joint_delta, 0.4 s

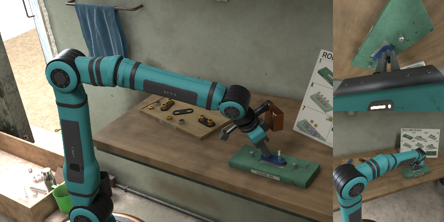R joints 55 1 105 15 54 -38, 483 -525 916, 37 -16 -92, 40 92 0, 11. Camera -495 -1451 1809, 49 74 -46, 78 -61 -14

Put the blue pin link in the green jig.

R504502506503493493489
